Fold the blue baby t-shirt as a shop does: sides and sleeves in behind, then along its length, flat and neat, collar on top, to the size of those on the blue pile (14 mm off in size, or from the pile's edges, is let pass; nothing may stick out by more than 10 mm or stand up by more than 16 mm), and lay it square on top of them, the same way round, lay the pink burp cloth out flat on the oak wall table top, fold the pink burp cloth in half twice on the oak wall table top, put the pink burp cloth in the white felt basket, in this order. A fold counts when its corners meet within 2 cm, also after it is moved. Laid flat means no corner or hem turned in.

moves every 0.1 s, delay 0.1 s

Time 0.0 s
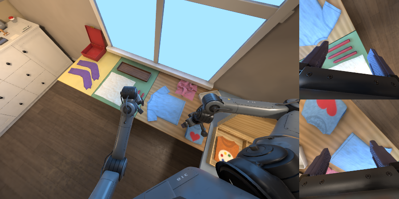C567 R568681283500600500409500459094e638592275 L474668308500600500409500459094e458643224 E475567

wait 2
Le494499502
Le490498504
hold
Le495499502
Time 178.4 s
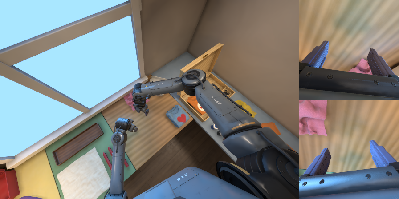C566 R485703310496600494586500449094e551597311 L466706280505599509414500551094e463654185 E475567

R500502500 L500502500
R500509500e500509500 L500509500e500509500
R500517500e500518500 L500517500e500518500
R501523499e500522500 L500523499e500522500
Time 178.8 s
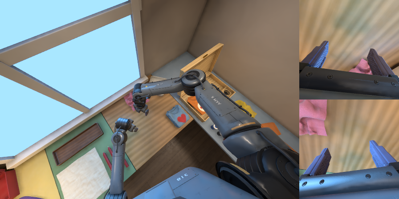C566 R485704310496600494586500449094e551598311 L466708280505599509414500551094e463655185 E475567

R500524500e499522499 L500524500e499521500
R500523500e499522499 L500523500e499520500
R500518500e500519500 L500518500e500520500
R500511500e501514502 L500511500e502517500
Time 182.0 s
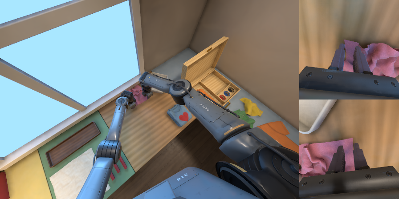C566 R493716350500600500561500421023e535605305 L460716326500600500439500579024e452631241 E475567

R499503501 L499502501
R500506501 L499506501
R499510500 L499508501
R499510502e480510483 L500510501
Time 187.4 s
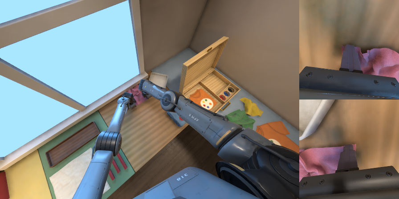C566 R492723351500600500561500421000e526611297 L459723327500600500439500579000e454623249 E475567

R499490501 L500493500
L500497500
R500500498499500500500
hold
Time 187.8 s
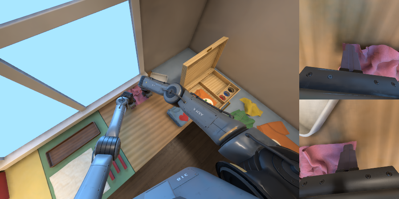C566 R492720351500600500561500421000e529607301 L458720327500600500439500579000e452627245 E475567

hold
hold
hold
hold
R500501500
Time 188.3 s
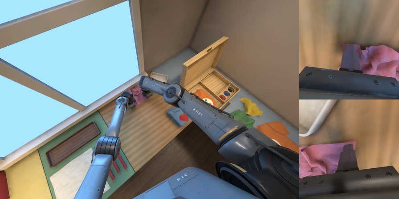C566 R492720351500600500561500421000e529607301 L458720327500600500439500579000e452627246 E475567

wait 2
R500500500
hold
R500499500
Re506498507 Le498508497
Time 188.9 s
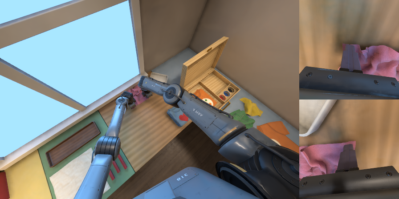C566 R492720351500600500561500421000e529607301 L458720327500600500439500579000e452627246 E475567

Re511498513 Le497517494
Re513499515 Le498523492
Re513500514 L500499500e499524492
Re512501512 Le500523493
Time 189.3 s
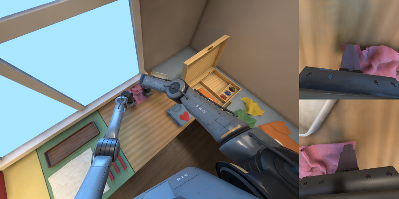C567 R495713349500600500562500421000e536600304 L461714325500600500438500579000e454627241 E475567

R500500500e510502509 Le500520495
Re507503507 L500501500e500516497
R500501500 Le500510499
L500500500
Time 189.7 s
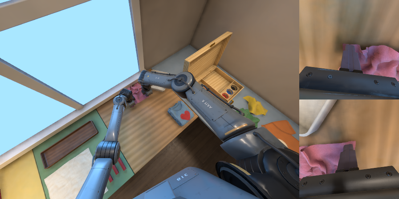C567 R495708348500600500561500421000e540595306 L461708324500600500439500579000e453630238 E475567

hold
hold
hold
hold
R495499504500500500540 L498498507500500500540
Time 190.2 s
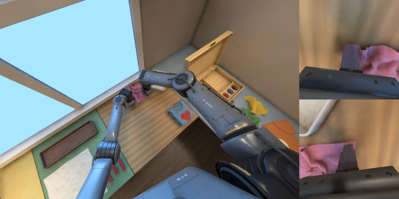C567 R495707348500600500561500421000e540594307 L461707324500600500439500579000e453630238 E475567

R490498508500500500540 L497497513500500500540
R491498506500500500540 L498497510500500500540
R497500502500500500540 L500500503500500500540
R501504499500500500538 L501505499500500500540
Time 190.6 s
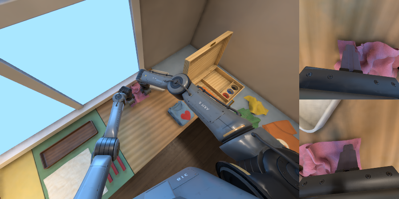C567 R492706350500600500561500420006e535596304 L460706328500600500439500579000e453626242 E475567

R500507499 L500507500500500500532
R500509501 L499509500
R500510500 L499509500
hold
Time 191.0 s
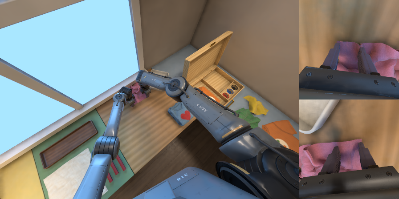C567 R492709350500600500561500420044e532599301 L460709328500600500439500579043e453624244 E475567

R500502500 L501505497
hold
hold
hold
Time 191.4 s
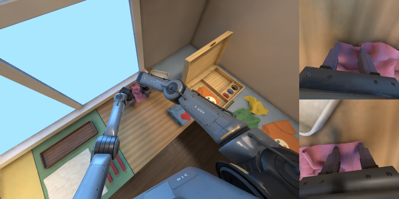C567 R492710350500600500561500420044e531600300 L460709328500600501439499579044e453624244 E475567

hold
R500501499
R500503499
R500504498
R500504499
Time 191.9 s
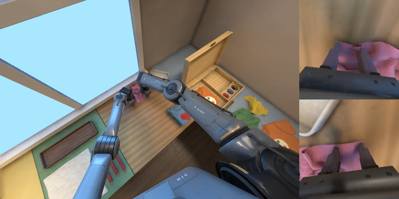C567 R492711350500600500561500420044e531601299 L460709328500600501439499580044e453624243 E475567

R500504499
R500505498
R501504498500500500495
R501503498 L499504496
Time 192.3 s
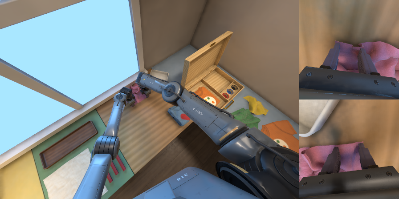C567 R492711351500600500561500420043e530602298 L461709328500600501439499580044e453624243 E475567

hold
hold
hold
hold
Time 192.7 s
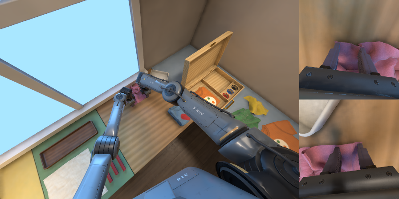C567 R492711351500600500561500420039e530601299 L460709329500600501439499580044e453624244 E475567

R501502498500500500495
R501503498
hold
hold
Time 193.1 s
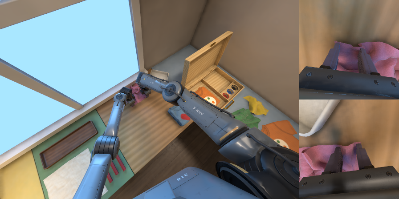C567 R492711351500600500561500421034e530601299 L460709329500600501439499580044e453624244 E475567

R501503497500500500495
hold
R501504498500500500497
hold
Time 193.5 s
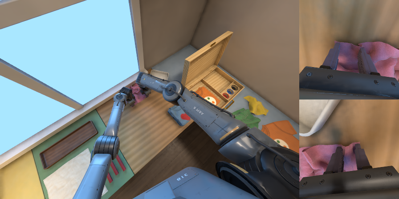C567 R492711351500600500561500421027e530601299 L460709329500600501439499580044e453624243 E475567

R501503497500500500497
hold
R501503498499500500497
hold
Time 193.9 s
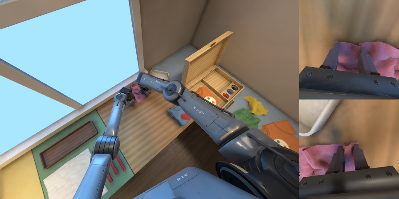C567 R492711351500600500561500421021e531601299 L460709329500600501439499580044e453624243 E475567

R501504498500500500497
hold
R501503497
hold
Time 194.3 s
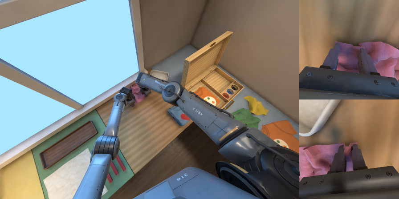C567 R492711351500600500561500421019e530602298 L460709329500600501439499580044e453624244 E475567

R501503497500500500495
hold
hold
hold
R501504497499500500493
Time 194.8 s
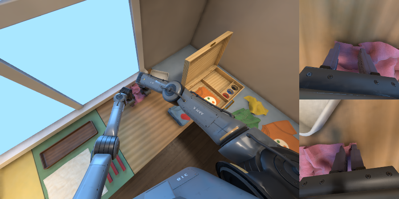C567 R492711351500600500561500421014e530601299 L460709329500600501439499580044e453624243 E475567

R501504497499500500493
hold
R501504497
hold
R501503497
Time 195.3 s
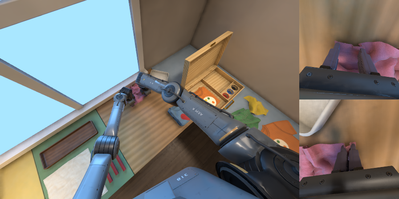C567 R492711351500600500561500421008e529602298 L460709329500600501439499580044e453624244 E475567

hold
R501504497
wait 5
R501505497
hold
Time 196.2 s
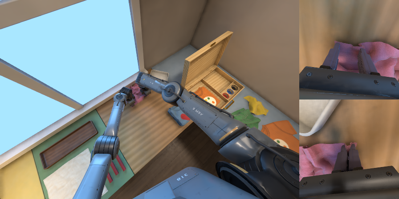C567 R492711351500600500561500421008e529602298 L460709329500600501439499580044e453624244 E475567

R502504497
hold
hold
hold
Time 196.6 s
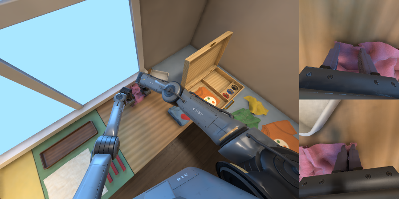C567 R492711351500600500561500421008e530602298 L460709329500600501439499580044e453624244 E475567

R501503497
hold
R501504497
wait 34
L500505496502500502500
L499506496508500507500
L500504495512500510500
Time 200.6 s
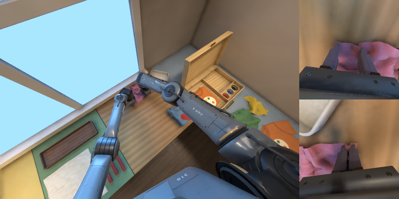C567 R492711351500600500561500421008e529602298 L460709329497600505439494579044e453625242 E475567

L501501496513500511500
L501501498511500508500
L501504498
L501505497
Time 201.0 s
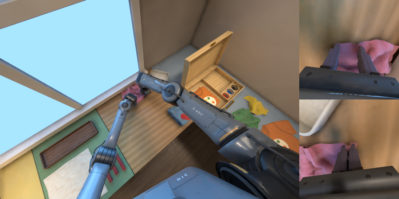C567 R492711351500600500561500421008e529602298 L460709328484596521442473577043e448635231 E475567

L502505494
L503504490
L504504487
L503504486
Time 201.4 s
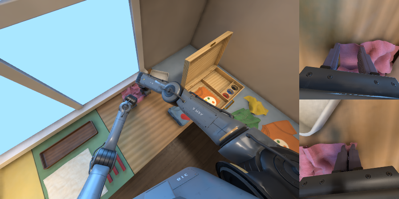C567 R492711351500600500561500421008e529602298 L461709326484596522442473577043e448636229 E475567

L503505485
L503507485497500498500
L502509487491500495500
L502510488487500492500
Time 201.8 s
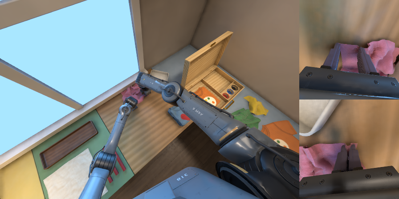C567 R492711351500600500561500421008e529602298 L462710322486597520441475577042e447639225 E475567

L502509490486500490500
L502507492488500491500
L501505494492500494500
L501504495495500497500
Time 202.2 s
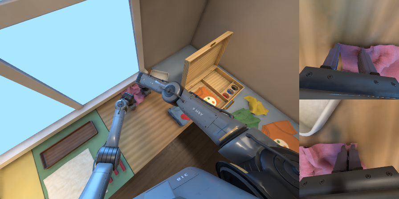C567 R492711351500600500561500421008e529602298 L462711320499600502439498579043e453634233 E475567

L501503496498500499500
L501503497
hold
hold
hold
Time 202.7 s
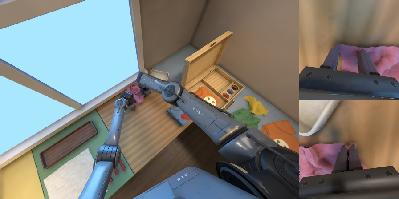C567 R492711351500600500561500421008e529602298 L462711320500600500439499579043e453633234 E475567

hold
hold
L501504497
L501504497500500500495
L501505497
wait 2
L500504498
hold
L500504498500500500495
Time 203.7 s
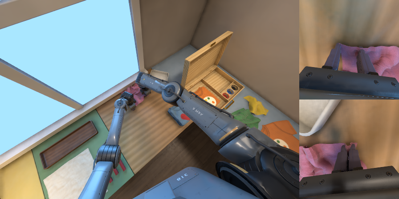C567 R492711351500600500561500421008e529602298 L462711320500600500439500580039e453633234 E475567

hold
L500504497500500499497
hold
L500505498500500500497
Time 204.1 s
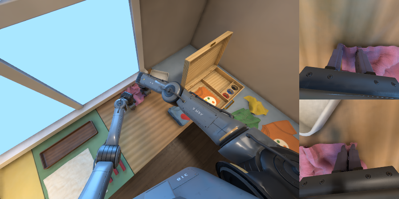C567 R492711351500600500561500421008e529602298 L462711320500600500439500580032e453633234 E475567

hold
L500504497499500500497
hold
L500504497500500500497
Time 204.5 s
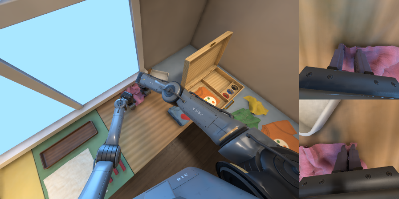C567 R492711351500600500561500421008e529602298 L462711320500600500439500580027e453633234 E475567

hold
L501505497500500500497
hold
L500505497499500499497
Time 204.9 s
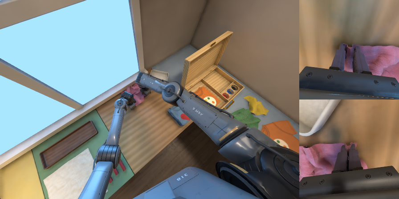C567 R492711351500600500561500421008e529602298 L462711320499600501440499580022e453633234 E475567

hold
L500505497500500500497
hold
L501504497499500500497
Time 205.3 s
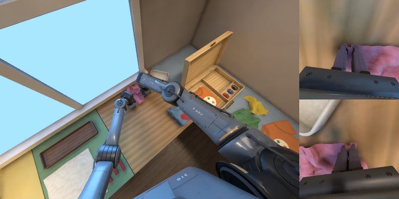C567 R492711351500600500561500421008e529602298 L462711320500600501440499580017e453633234 E475567

hold
L501505497500500500497
hold
L500505497500500499494
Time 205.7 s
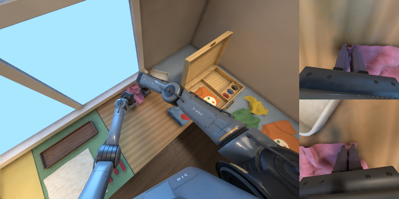C567 R492711351500600500561500421008e529602298 L462711320499600500440499580012e453633234 E475567

L500505497499500499494
L501505496
hold
hold
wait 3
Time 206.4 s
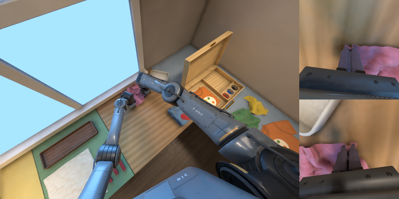C567 R492711351500600500561500421008e529602298 L462711320500600500440500580004e453633234 E475567

hold
hold
hold
hold
hold
hold
hold
hold
hold
hold
L501504496
hold
L501505496
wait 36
Le493495505
Le489491510
Le490489511
Le490488512
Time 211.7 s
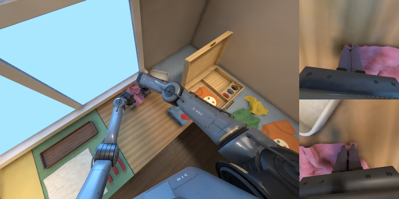C567 R492711351500600500561500421008e530602298 L462711320500600500440500580004e451631236 E475567

Le491486513
Le492485514
Le494483515
Le496483515
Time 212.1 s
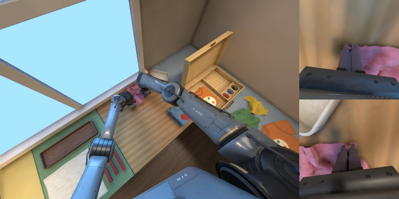C567 R492711351500600500561500421008e529602298 L462711320500600500440499580005e447626242 E475567

Le498483514
Le500483514
L501506496e503483513
Le505484512
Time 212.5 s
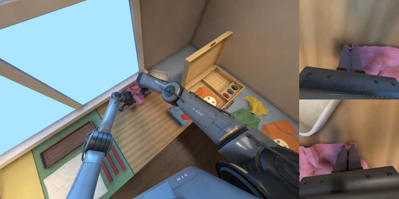C567 R492711351500600500561500421008e529602298 L462711320500600500440500580004e446618248 E475567

Le508485511
Le510486510
Le512488509
Le512490507
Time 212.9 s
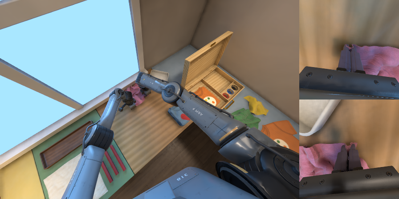C567 R492711351500600500561500421008e529602298 L462711320500600500440500580005e449610254 E475567

Le515491506
Le517492505
R502504497 L501505496e513496503
R503500496500501500500 L501499496e492499500
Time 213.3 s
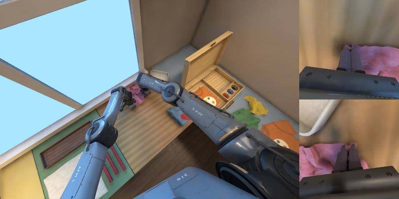C567 R492711351500600500561500421008e529602298 L462711320500600500440500580004e454607256 E475567

R503493494 L501493494e473500498
R503486494500500500500 L500487494500500500495
R502481495500500500495 L499481496
R502479494 L499478495
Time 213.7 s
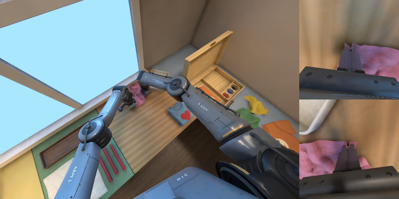C567 R491706352500600500561500421004e534595308 L461706322500600500439500579003e444604259 E475567

R502478490 L499477492
R501476487 L497476489
R500475486 L494475487
R499475484 L492475485
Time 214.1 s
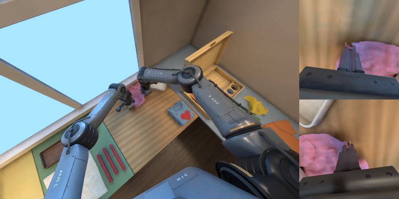C567 R493696344500600500560500420002e548586311 L461696315500600501440500580002e429604252 E475567

R498476482 L492475483e472487494
R497476481 L491476482e472479496
R496476481 L490476481e472475496
R496477481 L490478481e475476496
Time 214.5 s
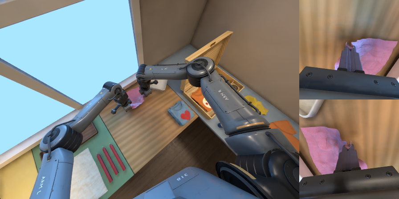C567 R492685336500600500560500420002e554580314 L457685307500600501440499580002e415596249 E475567

R495479482 L491479481e477476495
R495480483 L491480483e480475495
R494482483 L491482484e482479493
R493484484 L491484485e484480493
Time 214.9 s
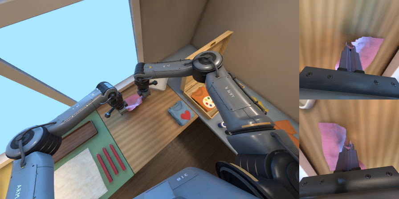C567 R489674332500600500561500421002e554573319 L452674303500600500439500579002e405584249 E475567

R493486486 L491486486e486479494
R494488488 L492488488e489481495
R496490490 L494491490e492481497
R498495495 L497495495
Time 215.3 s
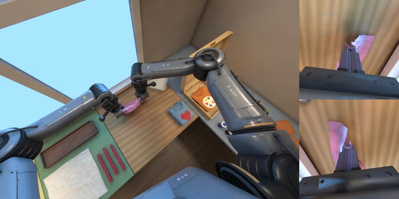C567 R488670323500600500560500420002e555573315 L450670294500600500440500580002e401579244 E475567

R499499498
hold
hold
hold
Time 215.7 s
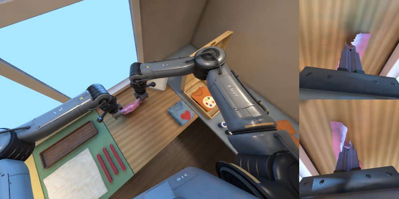C567 R485667325500600500561500421002e553571319 L448667296500600500439500579002e399574247 E475567

hold
R500500501
hold
R502502499 L500502496
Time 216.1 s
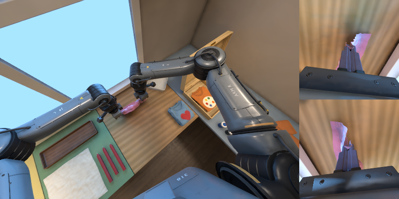C567 R486667325500600500561500421002e553571319 L448667296500600500439500579002e399574247 E475567

R505504496 L500504492e497496498
R508507494 L500505488e497493498
R509508493 L499506487e496494497
R509510493 L500508486e495502495
